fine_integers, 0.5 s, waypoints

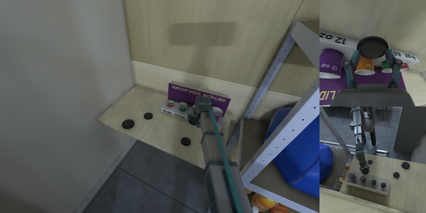R 751 298 85, 34 14 -93, -39 92 0, 68. Camera 31 208 783, 68 34 -65, 45 -89 0
75140,29848,8452,-5549,27096,1036,6843

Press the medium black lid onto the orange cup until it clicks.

82149,30412,16610,-5204,27161,970,5699
